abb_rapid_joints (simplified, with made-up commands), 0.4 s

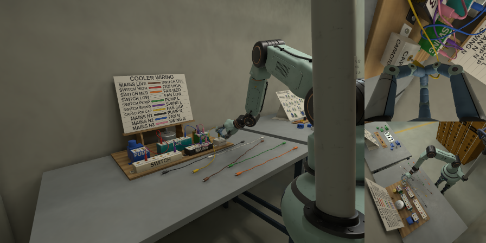R joints 29 53 98 132 46 -157, 646 -234 892, 88 9 -47, 47 4 88, 0, tips 0 -8 130, 8 1 135, -8 1 135. Torso joints 299. Base. Camera -175 567 1227, 82 -53 -22, -55 -83 -6
MoveAbsJ [29.4,52.9,98.1,132.3,45.9,-157.4], v10, fine, tool0;
g_MoveTo 0.2;
Set_thumb [0.0,-8.2,130.3];
Set_index [8.2,1.2,134.6];
Set_middle [-7.7,1.4,134.5];
Set_torso [299.1];
Set_base [0.0,0.0,0.0];

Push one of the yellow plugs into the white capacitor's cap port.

MoveAbsJ [29.4,54.5,97.1,132.4,46.3,-157.4], v30, fine, tool0;
g_MoveTo 5.8;
Set_thumb [0.0,1.7,123.2];
Set_index [-13.8,-7.8,115.2];
Set_middle [14.1,-7.7,115.2];
Set_base [0.0,-0.1,0.0];
